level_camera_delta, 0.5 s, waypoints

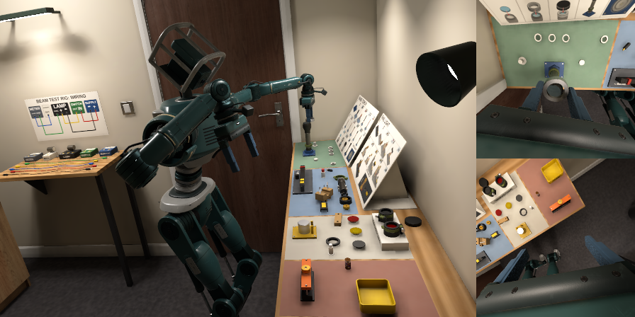R -30 360 987, 25 96 -14, -48 0 -88, 110. L 319 516 1934, 0 100 0, -37 0 -93, 46. Base. Camera 723, -5 34 94, 99 14 0

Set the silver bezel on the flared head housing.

L489501506500500500494 B500500500
